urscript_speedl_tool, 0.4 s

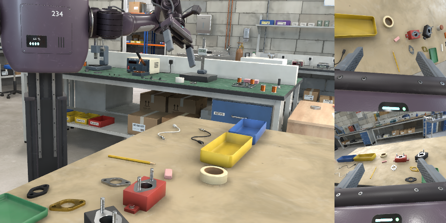R -474 109 817, 99 7 -15, -16 14 -98, 110. L 48 57 1092, 18 73 -66, -63 -43 -65, 110. Camera 362, 1 22 98, 100 -5 0

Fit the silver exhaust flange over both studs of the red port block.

speedl(in_tool([-0.001, 0.000, -0.002, 0.00, 0.00, 0.00]), a=5) # right
rq_move(0) # right
speedl(in_tool([-0.030, 0.069, 0.104, -0.06, -0.07, 0.31]), a=5) # left
rq_move(35) # left
